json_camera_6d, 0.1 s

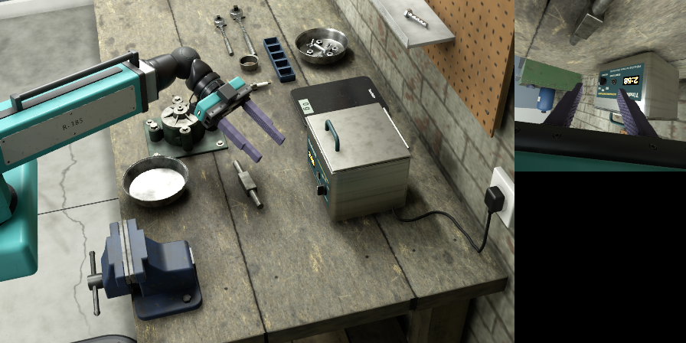R 22 -53 1533, 69 71 -18, 67 -52 52, 64. Camera 1109, -6 -74 -67
{"arm": {"position": [0.022, -0.053, 1.533], "rotation": [-0.276, 0.477, 0.835, 0.673, -0.524, 0.522], "gripper": 0.064}}

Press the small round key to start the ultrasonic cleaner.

{"done": true}
